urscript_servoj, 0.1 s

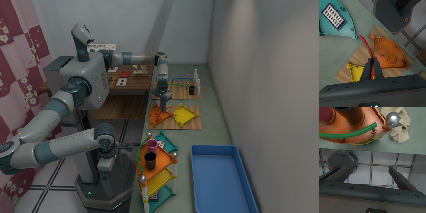R joints 82 96 -71 117 95 -99 21, 384 -580 256, 0 0 -100, 0 -100 0, 128. L joints 78 33 -87 118 79 -92 -41, 506 115 115, 0 0 -100, -81 58 0, 9. Torso joints 753. Base. Camera 668 -1091 1031, -12 80 -59, 99 14 -2
servoj([1.4269, 1.6713, -1.2451, 2.0349, 1.6641, -1.7280, 0.3740]) # right
rq_move(0) # right
servoj([1.3583, 0.5818, -1.5148, 2.0653, 1.3785, -1.6030, -0.7168]) # left
rq_move(238) # left
set_torso([0.753])
set_base([0.000, 0.000, 0.0000])

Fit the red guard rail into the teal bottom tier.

servoj([1.4268, 1.6719, -1.2457, 2.0354, 1.6645, -1.7263, 0.3738]) # right
servoj([1.3527, 0.4093, -1.5147, 2.0238, 1.3738, -1.6282, -0.4321]) # left
rq_move(244) # left
set_base([0.000, 0.000, 0.0001])
